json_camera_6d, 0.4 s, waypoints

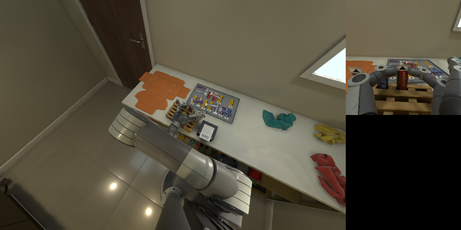R 131 -64 846, 60 -69 40, 80 50 -33, 23, tips 0 -26 158, 30 114 165, 0 20 160, -30 113 166. Base. Camera 1659, 0 -50 -87
{"arm": {"position": [0.131, -0.064, 0.846], "rotation": [-0.025, -0.517, -0.856, 0.802, 0.501, -0.326], "gripper": 0.023, "thumb": [0.000, -0.026, 0.158], "index": [0.030, 0.114, 0.165], "middle": [0.000, 0.020, 0.160], "ring": [-0.030, 0.113, 0.166]}, "base": [0.000, 0.000, 0.000]}

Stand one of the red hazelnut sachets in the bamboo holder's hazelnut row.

{"arm": {"position": [0.133, -0.055, 0.857], "rotation": [0.001, -0.502, -0.865, 0.802, 0.516, -0.299], "gripper": 0.019, "thumb": [0.000, -0.024, 0.157], "index": [0.030, 0.113, 0.166], "middle": [0.000, 0.018, 0.159], "ring": [-0.030, 0.113, 0.166]}, "base": [0.000, 0.000, 0.000]}
